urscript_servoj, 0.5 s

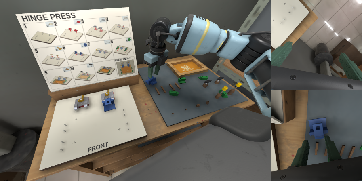R joints 123 51 -88 95 -87 94 32, 541 -295 84, 0 1 -100, 23 -97 -1, 36. L joints 153 63 -94 117 -64 107 -99, 399 308 242, -1 0 -100, -42 91 0, 110. Torso joints 373. Base. Head -25 48. Camera 198 -33 423, 61 -28 -74, -42 -91 0
servoj([2.1405, 0.8848, -1.5320, 1.6658, -1.5217, 1.6472, 0.5553]) # right
rq_move(171) # right
servoj([2.6731, 1.1044, -1.6322, 2.0353, -1.1117, 1.8631, -1.7208]) # left
rq_move(0) # left
set_torso([0.373])
set_base([0.000, 0.000, 0.0000])
set_head([-0.4352, 0.8376])

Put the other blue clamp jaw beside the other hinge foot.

servoj([2.1273, 0.8522, -1.5346, 1.5857, -1.5354, 1.6366, 0.5767]) # right
set_base([0.000, 0.000, -0.0002])
